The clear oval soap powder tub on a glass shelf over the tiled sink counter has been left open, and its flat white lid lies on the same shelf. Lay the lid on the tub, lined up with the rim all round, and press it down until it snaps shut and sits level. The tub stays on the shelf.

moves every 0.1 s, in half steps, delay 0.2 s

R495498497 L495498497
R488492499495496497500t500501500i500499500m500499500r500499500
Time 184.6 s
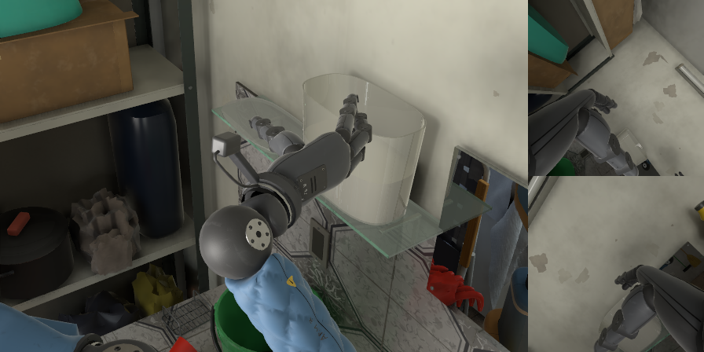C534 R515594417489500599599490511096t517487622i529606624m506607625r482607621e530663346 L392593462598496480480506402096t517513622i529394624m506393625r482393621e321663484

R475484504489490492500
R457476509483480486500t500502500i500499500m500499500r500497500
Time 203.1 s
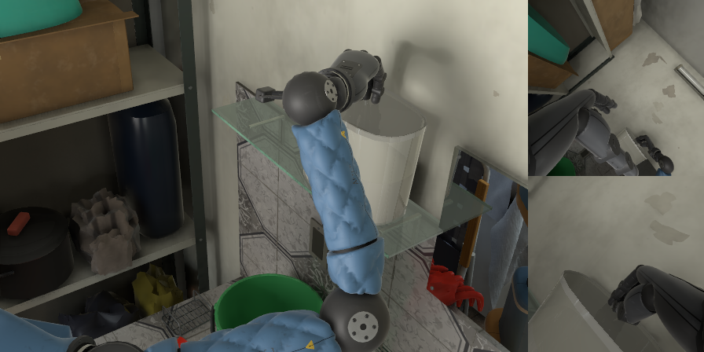C534 R541617479534578553542437566000t516549619i524554625m506553623r487549622e534658395 L389593461598496480480506402096t517513622i529394624m506393625r482393621e321663484

R504496505t501497502
R499482502t501499501r500503500
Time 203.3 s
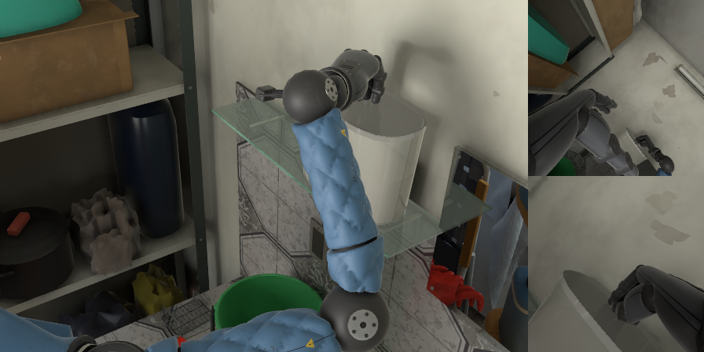C534 R541617479533579551543439567000t516549620i524555626m506553624r487548621e533656396 L391593462598496480480506402096t517513622i529394624m506393625r482393621e321663484

R497472498t501502500i499492497
R495468494t502504499
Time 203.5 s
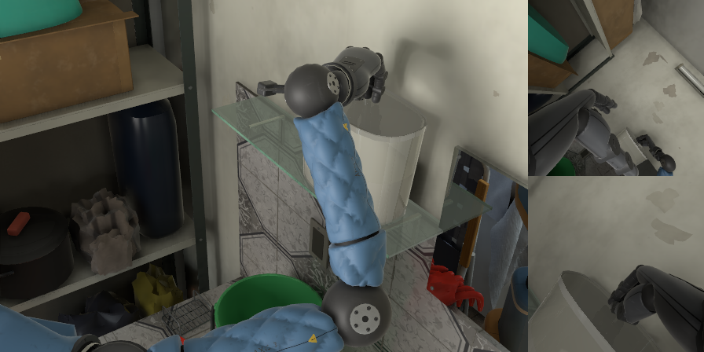C534 R541616480532581550544441568000t516545621i524553626m506552624r487547621e532655398 L392593463598496480480506402096t517513622i529394624m506393625r482393621e321663484

Rt502505499i499492497m500498499
Rt502506498m500497499
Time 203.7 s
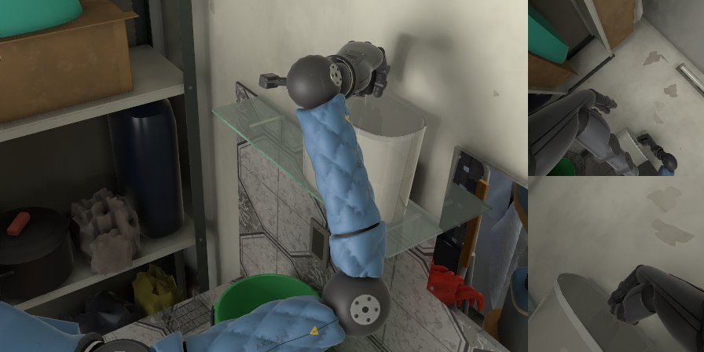C534 R542613480532581549544441568000t516545622i524553625m506552624r487550621e531653400 L392594463598496480480506402096t517513622i529394623m506393625r482393621e321663484

Rt502507498i499491497
Rt502505499i499492497m500498499
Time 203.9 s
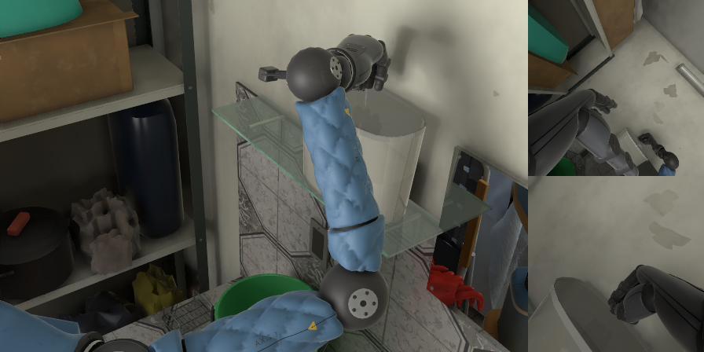C534 R541612479532581549544441568000t516545622i524553625m506552624r487550621e531652400 L392593462598496480480506402096t517513622i529394624m506393625r482393621e321662484

Rt500498501i500496499m500500499r500501500
Rt500498500i500497499
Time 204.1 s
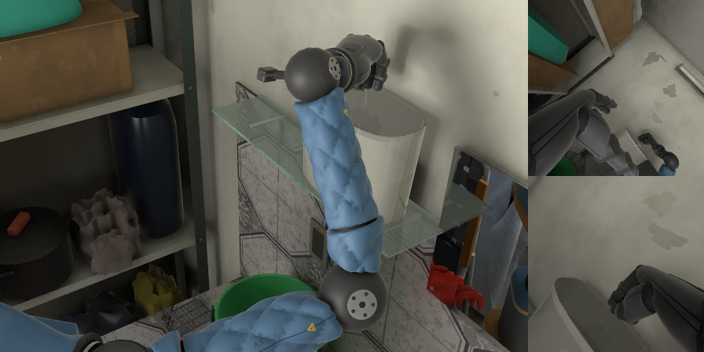C534 R541612479532581550544441568000t516546622i524553626m506552625r487550621e531652399 L391593462598496480480506402096t517513622i529394624m506393625r482393621e321662484

Rm500499500
Rt500498500
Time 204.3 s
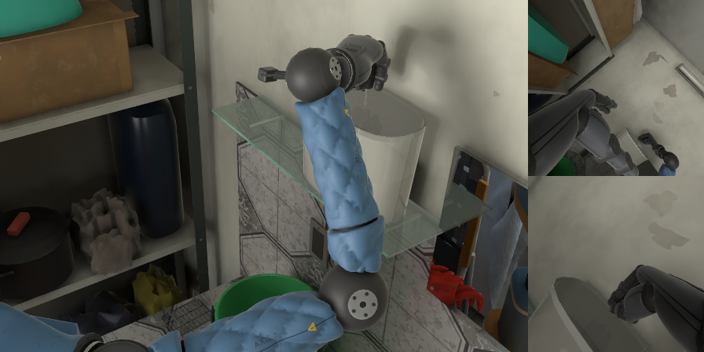C534 R541612480532581549544441568000t516545622i524554626m506552625r487550621e531652400 L392593463598496480480506402096t517513622i529394624m506393625r482393621e321663484

hold
hold
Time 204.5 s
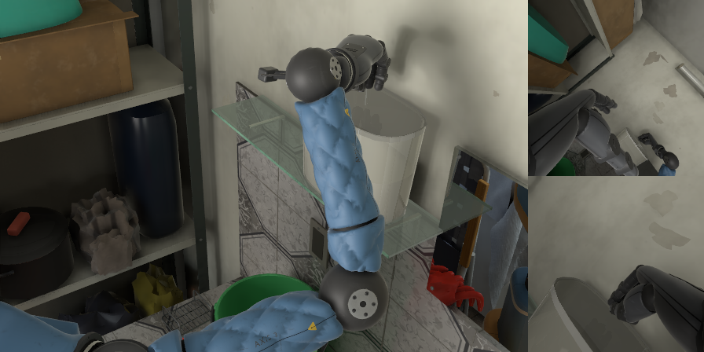C534 R541612480532581549544441568000t516544622i524553626m506552625r487551621e531652400 L392593463598496480480506402096t517513622i529394624m506393625r482393621e321663484

Ri500498499
R495496497t500499500
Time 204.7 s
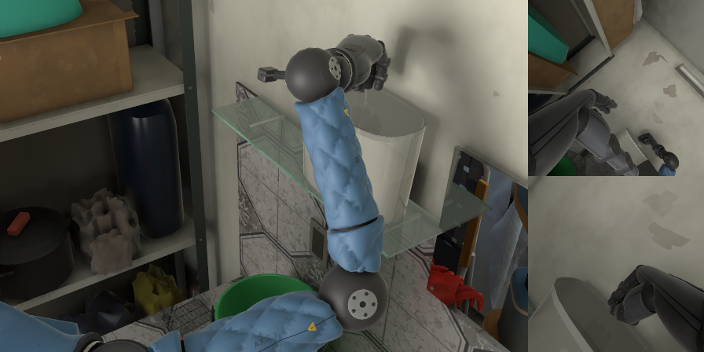C534 R541612479532581550544441568000t516543622i524553625m506552625r487551621e531652400 L392593462598496480480506402096t517513622i529394623m506393625r482393621e321662484

R488486489t500495500i500502500m500504500r500503500
R479472478i500503500
R467464460501500498500t500488501i501510500m500509500r499508500
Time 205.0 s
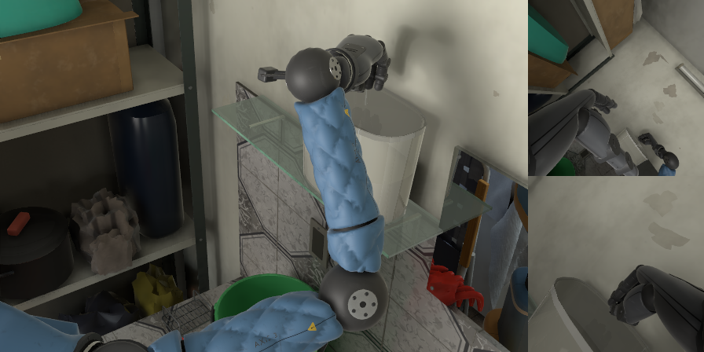C534 R541612479532581549544441568000t516543622i524553625m506552625r487551621e531652400 L392593462598496480480506402096t517513622i529394624m506393625r482393621e321663484

R454462444505500496500t500494501i501506500m500504500r500505500
R446472433509500494500t500491501i501508500m500508500r499509500
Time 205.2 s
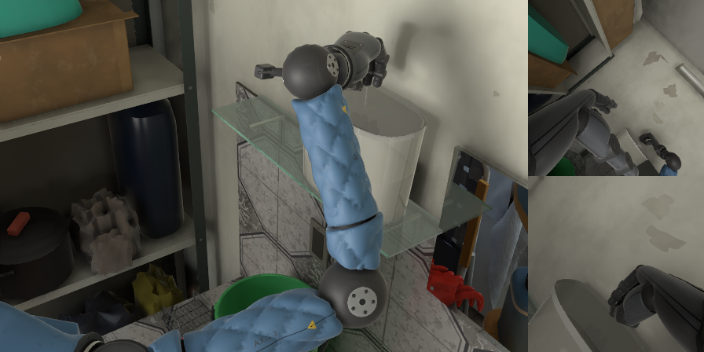C534 R539608477532581550544441568000t516539622i524555625m506555625r487554621e531650400 L392593463598496480480506402096t517513622i529394624m506393625r482393621e321663484

R445484428510500492500t500496501i500503500m500504500r500505500
R445490428512500494500t501492501i501507500m500508500r499509500
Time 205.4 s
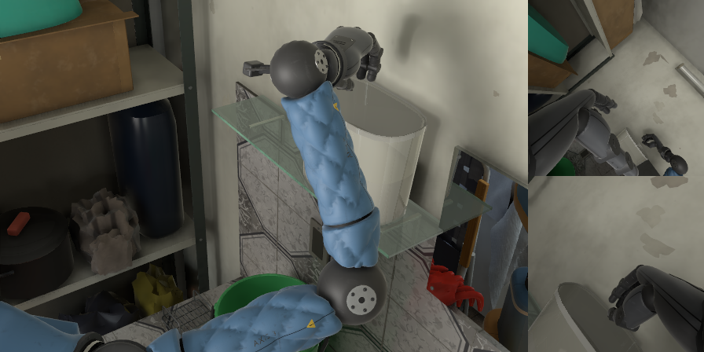C534 R535605472533579551543439567009t516534623i525560625m506559625r486558621e531649399 L392593463598496480480506402096t517513622i529394624m506393625r482393621e321663484

R448490432512500494500t501498500i500502500m500503500r500503500
R455492442509498494500t500494500i501506500m500507500r499507500e506500475
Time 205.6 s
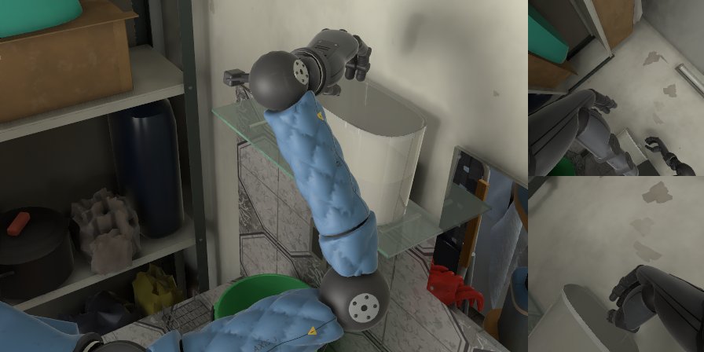C534 R528603462536575555541434563017t516530623i525563625m506563625r486563621e532650394 L392593462598496480480506402096t517513622i529394623m506393625r482393621e321663484

R465494456506498495500t500490500i501510500m500510500r499510500e502496480
R478496475t500485500i501515499m500515500r499512500
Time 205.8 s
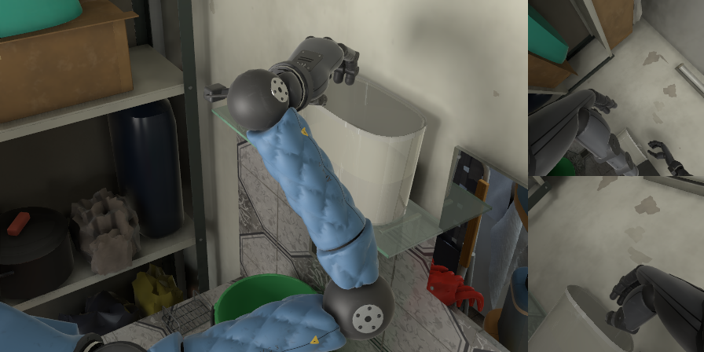C534 R524603457538572558539431561022t517527623i525566625m506566625r486566621e532650393 L392593462598496480480506402096t517513622i529394624m506393625r482393621e321663484

Rt500483500i502517500m500517500r499514501
Rt500482500i502517500m500517500r499516501
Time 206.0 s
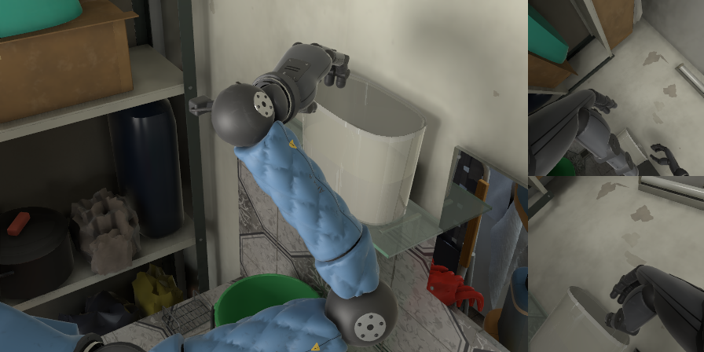C534 R520602452539570560537428559031t516523623i526570625m506571625r485571621e533650390 L392593462598496480480506402096t517513622i529394623m506393625r482393621e321663484

Rt500482500i502517500m500517500r498517500
R498496496t500482499i501516499m500517500r498519499
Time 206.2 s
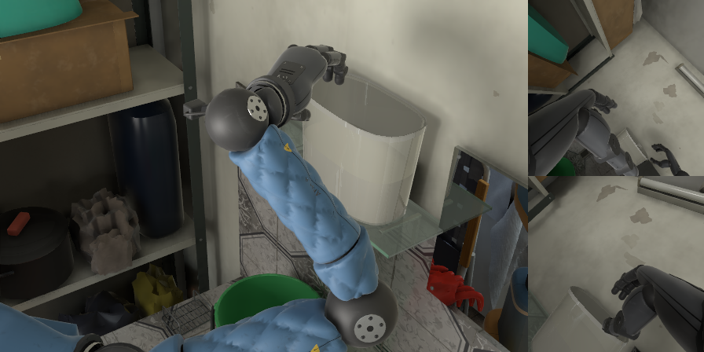C534 R519602451539570560537428559058t516510624i527584625m506584625r484582622e533649390 L392593462598496480480506402096t517513622i529394623m506393625r482393621e321663484

Rt501486498i501512499m500515500r498516499
Ri501508498
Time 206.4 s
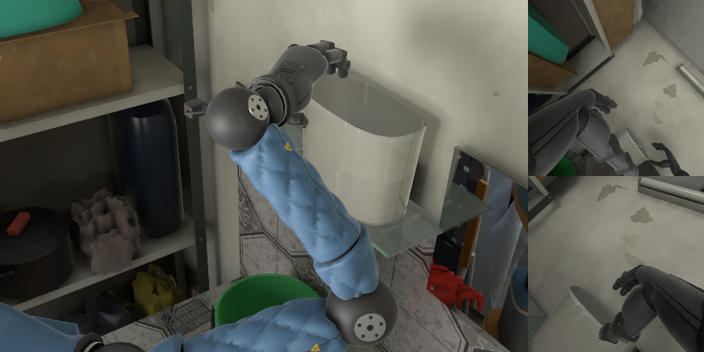C534 R519602451539570560537428559081t516498624i528596625m506595625r483593622e533649390 L392593463598496480480506402096t517513622i529394623m506393625r482393621e321663484

hold
R497498498
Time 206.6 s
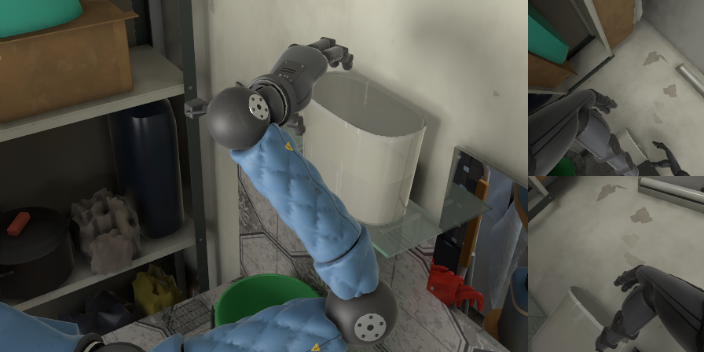C534 R519602451539570560537428559096t517489622i529604624m506605625r482605621e533649390 L392593462598496480480506402096t517513622i529394623m506393625r482393621e321663484

Rt500499500
hold
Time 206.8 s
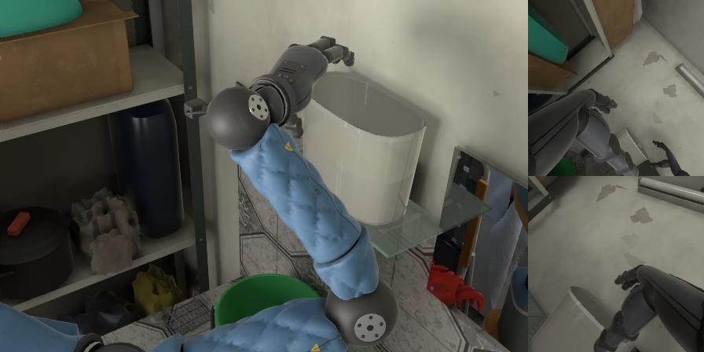C534 R519602451539570560537428559096t517488622i529606623m506607625r482606621e533649390 L392593462598496480480506402096t517513622i529394624m506393625r482393621e321663484

hold
hold
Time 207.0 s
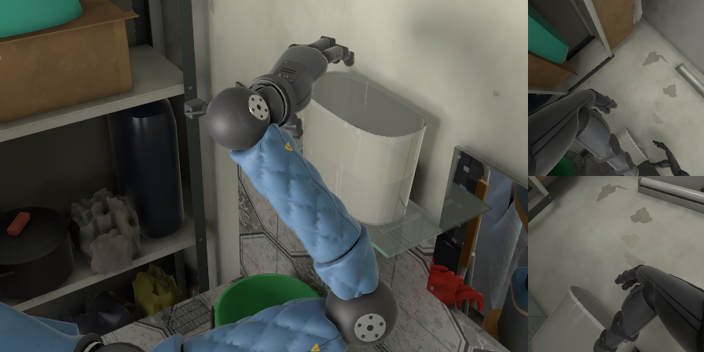C534 R519602451539570560537428559096t517487622i529606623m506607625r482606621e533649390 L392593462598496480480506402096t517513622i529394624m506393625r482393621e321663484

hold
hold
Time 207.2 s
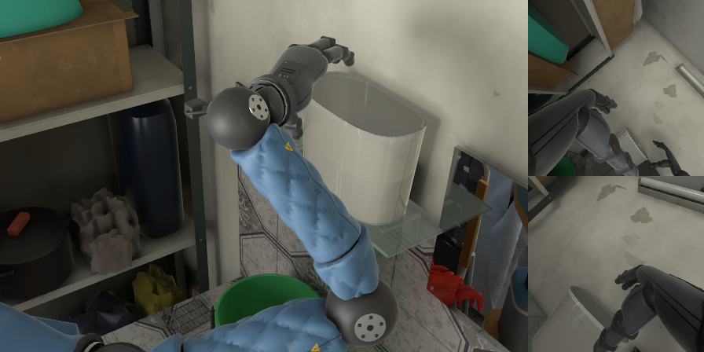C534 R519602451539570560537428559096t517487622i529606623m506607625r482606621e533649390 L392593462598496480480506402096t517513622i529394623m506393625r482393621e321663484

hold
hold
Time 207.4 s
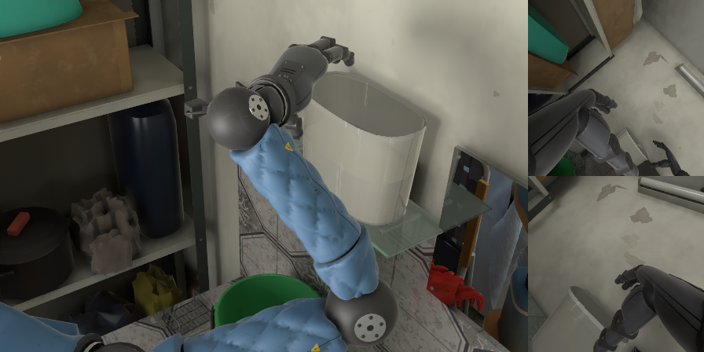C534 R519602451539570560537428559096t517487622i529606623m506607625r482606621e533649390 L392593462598496480480506402096t517513622i529394624m506393625r482393621e321663484

hold
hold
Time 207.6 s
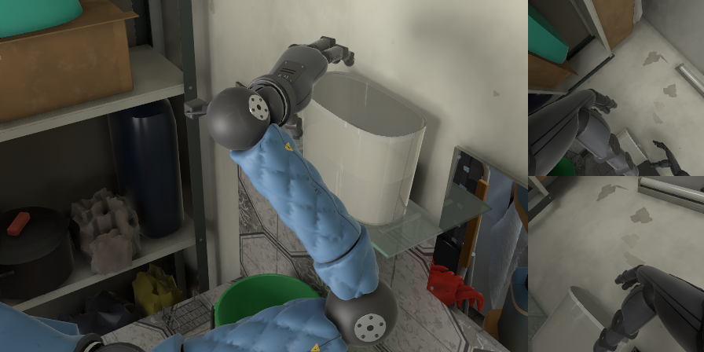C534 R519602451539570560537428559096t517487622i529606623m506607625r482606621e533649390 L392593462598496480480506402096t517513622i529394623m506393625r482393621e321663484

done
